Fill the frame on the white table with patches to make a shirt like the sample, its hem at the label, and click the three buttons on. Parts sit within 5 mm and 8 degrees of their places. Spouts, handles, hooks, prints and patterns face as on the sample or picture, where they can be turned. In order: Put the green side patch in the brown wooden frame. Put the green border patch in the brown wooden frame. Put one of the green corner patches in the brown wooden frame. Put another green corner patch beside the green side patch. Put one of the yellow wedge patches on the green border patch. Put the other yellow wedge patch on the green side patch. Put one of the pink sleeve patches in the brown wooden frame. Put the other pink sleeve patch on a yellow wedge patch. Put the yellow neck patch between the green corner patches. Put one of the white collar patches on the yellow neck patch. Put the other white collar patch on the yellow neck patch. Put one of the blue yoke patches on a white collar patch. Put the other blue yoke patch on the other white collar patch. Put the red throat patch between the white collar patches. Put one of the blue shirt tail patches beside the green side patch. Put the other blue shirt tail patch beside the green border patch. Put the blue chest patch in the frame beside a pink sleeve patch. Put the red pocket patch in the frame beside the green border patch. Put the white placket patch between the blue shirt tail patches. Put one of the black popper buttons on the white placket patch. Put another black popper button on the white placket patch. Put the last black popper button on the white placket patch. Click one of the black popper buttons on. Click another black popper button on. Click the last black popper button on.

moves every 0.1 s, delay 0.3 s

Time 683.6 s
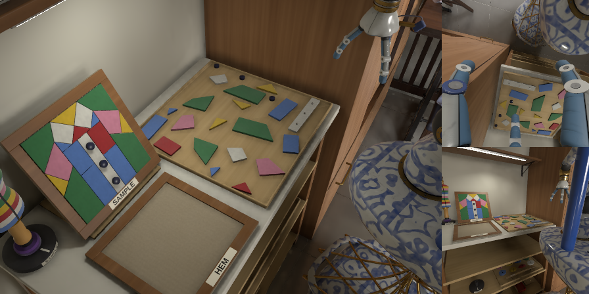C547 R598653472500600500425500434142t500418647i571541647m429541647e635566403

hold
R498501501500503500500t500506500i495497500m505497500
R496503501500507500500t500512500i490494500m510494500
R492505503500514500500t500511500i490494500m510494500
R488508504500520500500t500509499i491495499m509495499
R484511505500526500500t500506500i491495500m509495500
R481514506500532500500t500505500i496498500m504498500
R480516507500534500500t500506500i496498500m504498500
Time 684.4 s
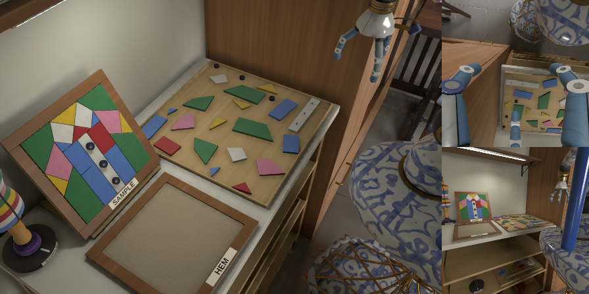C547 R595655474500600500413500451121t500431647i559534647m441534647e633566406

R480518507500535500500t500500501i498499500m502499500
R480520507501534501500t500497500i495497500m505497500
R480523507501533501500t500499500i498499500m502499500
R483525505500529501500t500505499
R487526504500523500500t500505500i497498500m503498500
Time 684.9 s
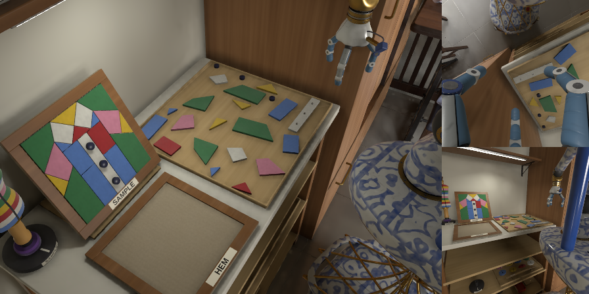C547 R584665477500600500401500512109t500435647i553531647m447531647e625567416

R492524503501515500500i496498500m504498500
R495519502501508501500i499499500m501499500
R498511501t500501500i502501500m498501500
R500505500
R501501499500500500500
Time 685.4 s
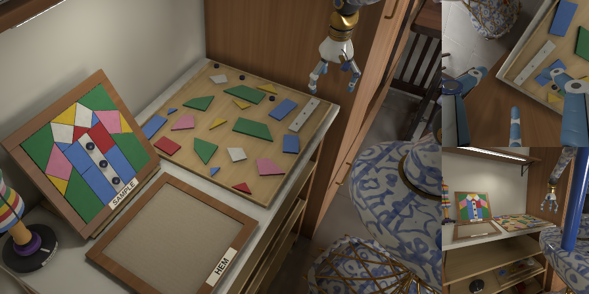C547 R577678479500600500412500548100t500439647i549528647m451528647e617569425

hold
R500499500
B503504502
B509514507
B517526514
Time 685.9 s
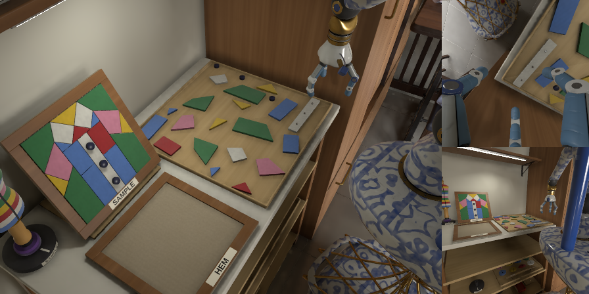C547 R577679479500600500413500549103t500440647i551530647m449530647e617570425

B524536519
B528543523
B529546524
B528543523
B524536519
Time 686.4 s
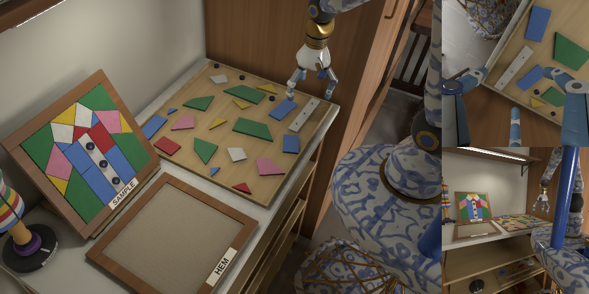C547 R555679473500600500410500544103t500440647i551530647m449530647e597570421

B517526514
B509514507
hold
hold
hold
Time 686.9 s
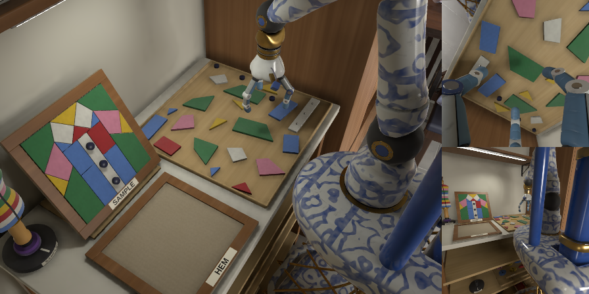C547 R529679463500600500407500538103t500440647i551530647m449530647e575570415

hold
hold
hold
R501508500
R501517500
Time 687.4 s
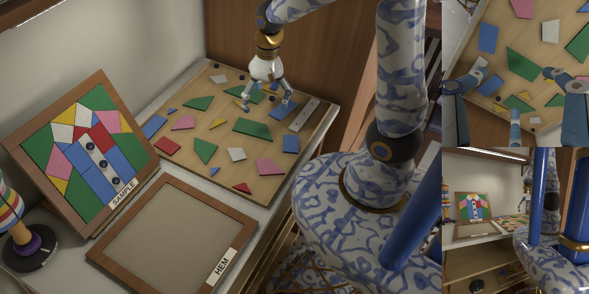C547 R530679464500600500407500538103t500440647i551530647m449530647e575570415

R501525500
R501530500
R500527500
R500518500
R501509500
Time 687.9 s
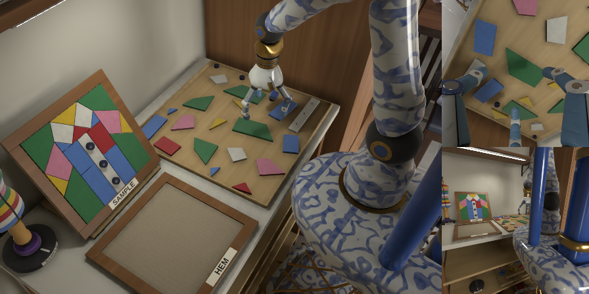C547 R530690464500600500407500538103t500440647i551530647m449530647e571572419

hold
hold
hold
R496505494t500507500i496497500m504497500
R493511489500501500500t500512500i491495500m509495500
R495517492t500503500i497498500m503498500
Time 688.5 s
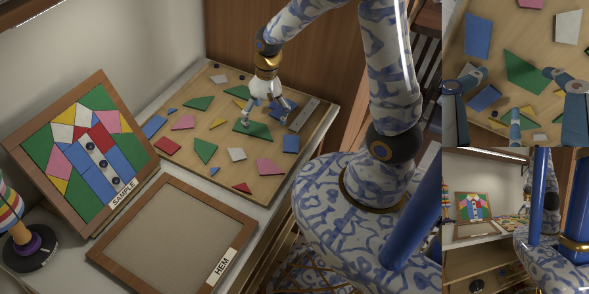C547 R530695464500600500407500538103t500440647i551530647m449530647e568573422

R499519497t500501500i497499500m503499500
R500515500i497499500m503499500
R500510500t500506500i496498500m504498500
R500505500t500503500i496497500m504497500
Rt500504500
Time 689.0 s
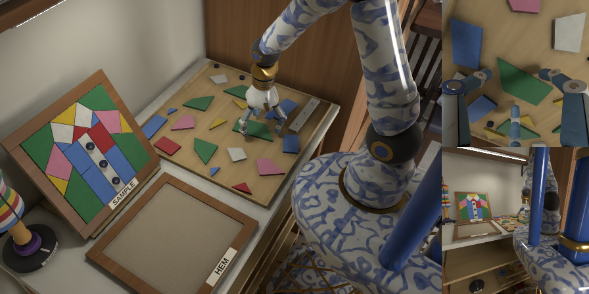C547 R528703461500600500408500539090t500447647i546527647m454526647e563576425

Ri496497500m504498500
Rt500503499i495497499m504498499
Rt500504499i494496499m506497499
Rt500507499i491495499m509495499
Rt500508499i491495499m509495499
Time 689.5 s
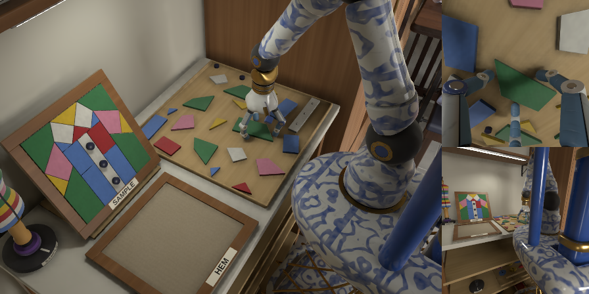C547 R528705461500600500408500539078t500452647i540523647m460523647e563577426

Rt500508499i492496499m509495499
Ri491496499
Rm508496499
hold
Rm509496498
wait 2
R500492500
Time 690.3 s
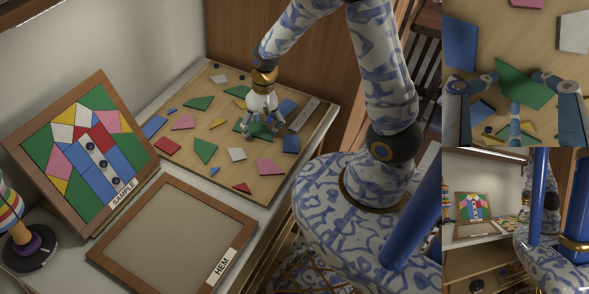C547 R528705461500600500408500539065t500459646i535519646m465519646e563577426

R499483498500499500500
R494478487500491500500t500503500i492497499m507498499
R487478475500481500500
R480485463500472501500
R476493454499466501500
R475497451499463500500
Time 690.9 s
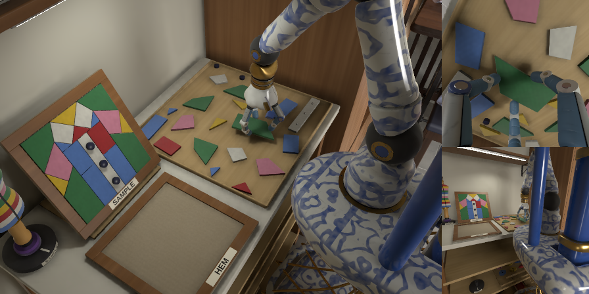C547 R525696455500600500403500525061t500463645i535518647m465518646e567573419

R474499450499462500500
R474500450499463501500
R474500450499463501500
R474500451499463501500
R474500451499463501500
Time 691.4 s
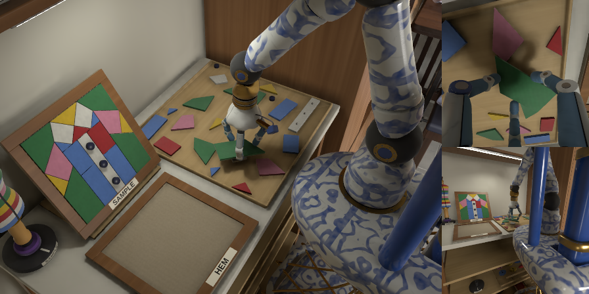C547 R512694428499600499410499457061t500463646i535518647m465518646e566572412

R474500451499463502500
R474500450499463502500
R474500450499463501500
R474500451499463502500
R474500451499463502500
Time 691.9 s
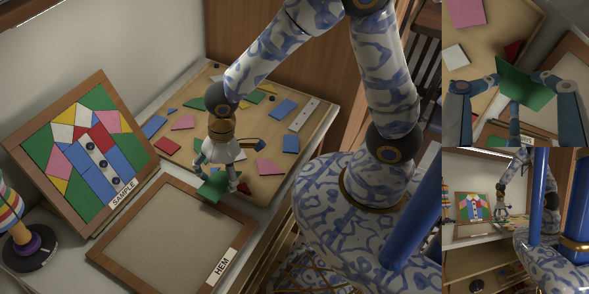C547 R497694400498600498460497408061t500463646i535518647m465518646e557575409

R475500451499463502500
R474500450499463502500
R474500450500463503500
R475501452500465503500
R477503455499467503500
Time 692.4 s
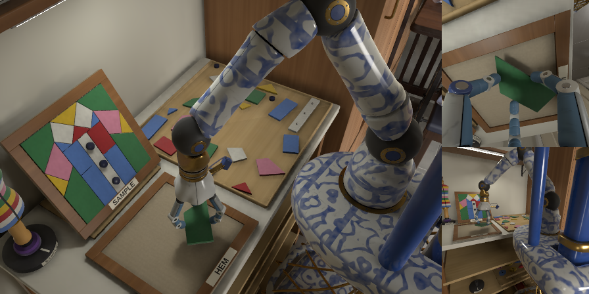C547 R483694372498600496531496405061t500463646i535518647m465518646e542583406

R480506461499471503500
R483508469500476502500
R489510479500484502500
R494511487499491501500
R497507495499496501500
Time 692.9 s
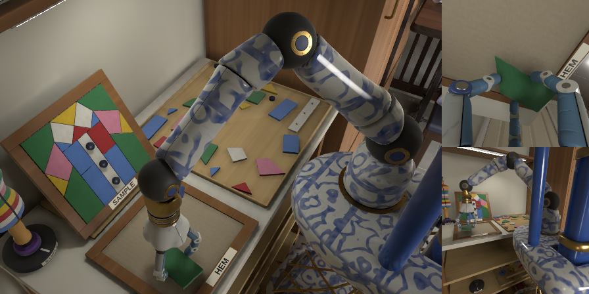C547 R471696349498600495579498439061t500463646i535518647m465518646e528596399

R499502499500499501500
hold
hold
R502503499502500503500
R504506498503500505500
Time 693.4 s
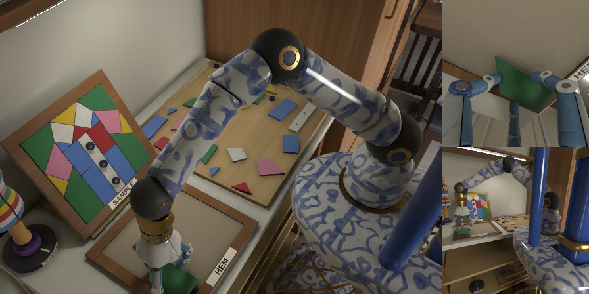C547 R470699346497600494584499446061t500463646i535518647m465518646e525599397

R503506498
R501504500
hold
Rt500499500i494499498m506499499
R500500500t500504500i491497498m509497499
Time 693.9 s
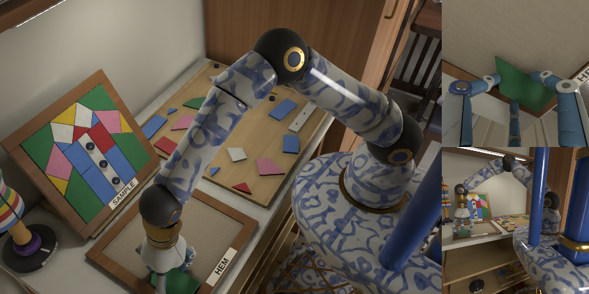C547 R470702345492600497584504446061t500463646i535518647m465518646e526598395

hold
hold
Rt500501500i495499499m505499499
Rt500495500i501503500m498503500
Rt500491500i506505500m494506500
Rt500491500i506506500m493506500
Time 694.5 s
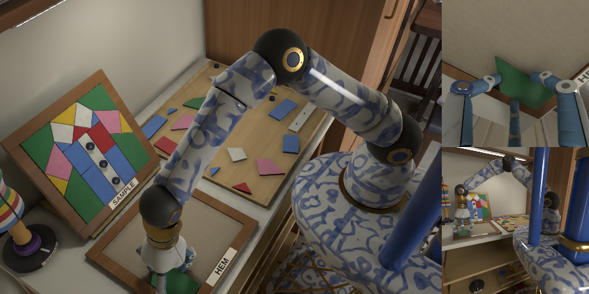C547 R470702345492600496584504446058t500464646i534517646m467517647e526598395

hold
Ri503502500
Ri501500500
hold
R501500497
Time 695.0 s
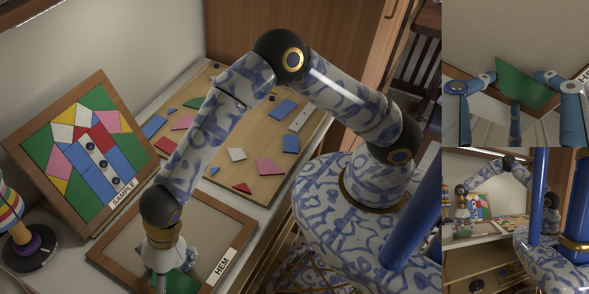C547 R470702345493600497584504446076t500454646i540523646m460523646e526598395

R501500495
R501499496
R500499497
hold
hold
R500497501
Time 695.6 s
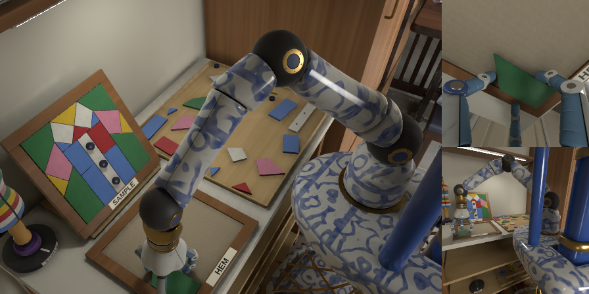C547 R471702343493600497584504446076t500454646i540523646m460523646e526598394

R500493502501500499500
R500492502501500498500
R500492500501500497500
R500495500
R500498500
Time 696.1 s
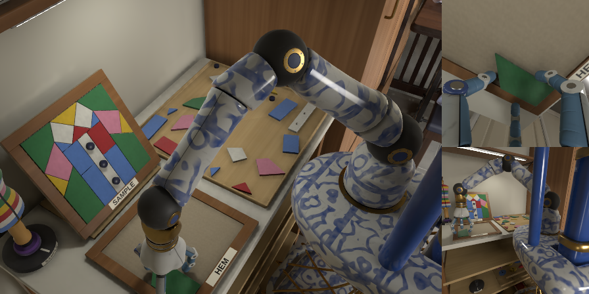C547 R471700344494600497584504446076t500454646i540523646m460523646e526598394

hold
hold
R502495506500502500500
R504490514500505500500
R507490525500509500500
R510492537500513499500
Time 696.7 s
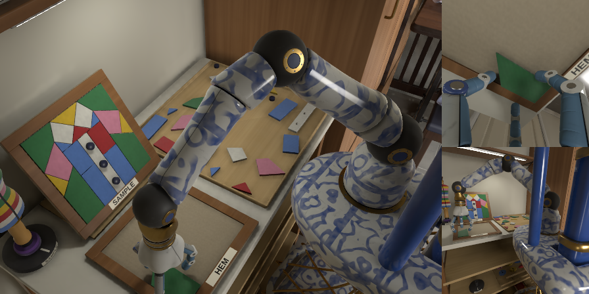C547 R471698345496600498583503445076t500454646i540523646m460523646e527597395

R513494548499516499500
R515497555499519499500
R517499558500520499500
R517500559500520499500
R516500559500520499500
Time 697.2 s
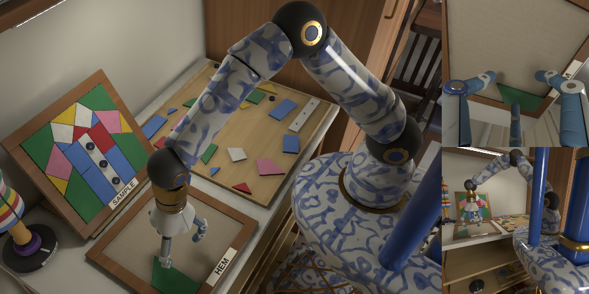C547 R477694367496600498566501425076t500454646i540523646m460523646e537587405

R516500558500520498500
R517499558500520498500
R516499558500520499500
R516500558500521499500
R517500559500521499500
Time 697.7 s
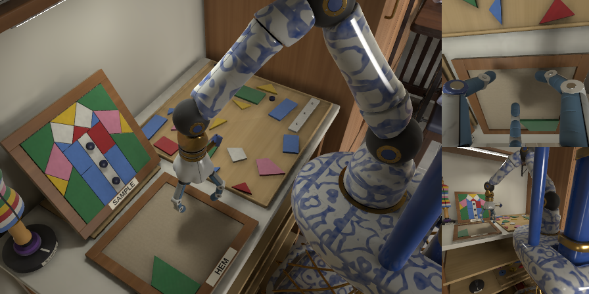C547 R486694399497600499533500406076t500454646i540523646m460523646e549580416

R516499559500520499500
R516500558500520499500
R516500558500520499500
R517500558501520499500
R517500558501520499500
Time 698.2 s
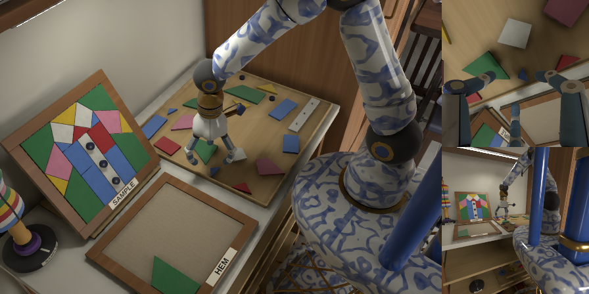C547 R495694432498600499494498400076t500454646i540523646m460523646e558578425

R516500558501520499500
R516499559500520500500e502507516
R516500558500520500500e501509517
R516500558501521499500
R516500558501521499500
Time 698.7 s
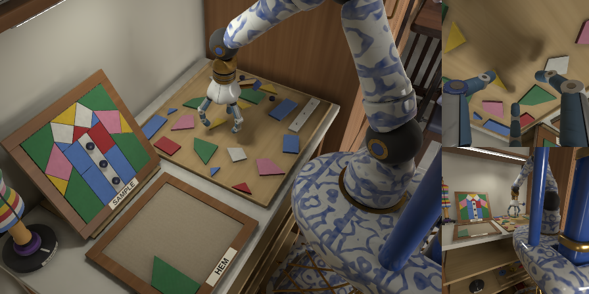C547 R504694465498600499456498410076t500454646i540523646m460523646e561581435

R515501555501519500500
R515503552501518500500
R512507543501515500500
R509510533501511500500
R506512522501508500500
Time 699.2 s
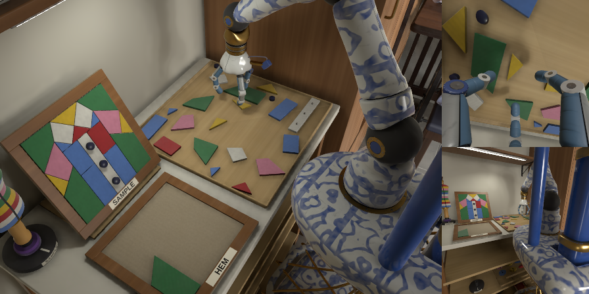C547 R513695496499600499426499433076t500454646i540523646m460523646e562589447

R503512512501504500500
R501507505
hold
hold
hold
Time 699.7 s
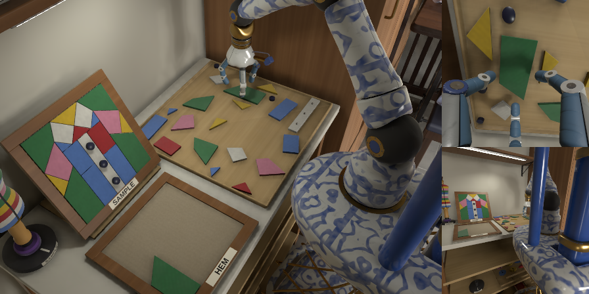C547 R516700507499600500418499443076t500454646i540523646m460523646e561596453

R499507500
R498514500
R498513500500501499500
R500507500
R500502500500500500500
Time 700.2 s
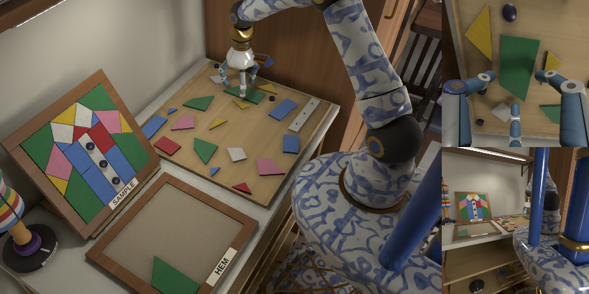C547 R515703507499600500418499443076t500454646i540523646m460523646e560597454

hold
Ri500500501m500500501
hold
Rt500503501i498499501m502499501
Rt500505500i496498500m504497500
Rt500505500
Rt500505500i495498500m505498500
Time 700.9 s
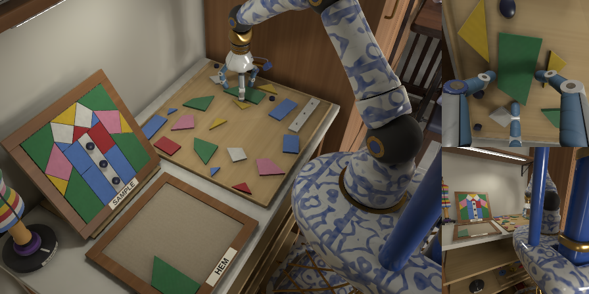C547 R515705507499600500418500443076t500455646i540523647m460523647e559598455

Rm505498500
Rt500499500i499500500
Rt500502499i496498499
Rt500506499i492495499m506496499
Rt500508499i491494499m507495499
Rt500508499i491494499m507495499
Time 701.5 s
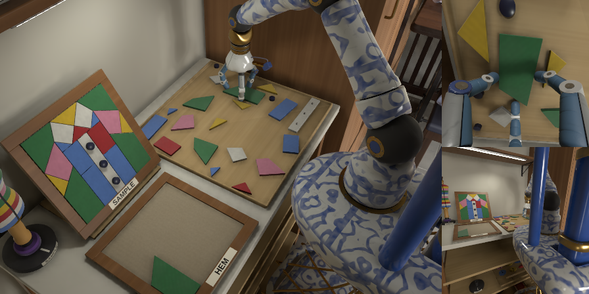C547 R515705507499600500418500443069t500459647i538522647m463521647e559598455

Rt500508498i491492498
Rm504498499
Ri492492498
R501500500
R501493500t500507499i492491499
R500485498
R497479486i492490499m503499500
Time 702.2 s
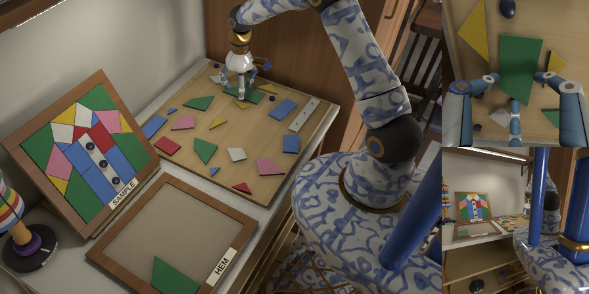C547 R515705507500600500418500443063t500462646i537522646m468518646e559598455

R494478472
R492484457
R490492445500501499500
R489497440i493491498m501500500
R488499439500501499500t500506499m500501500
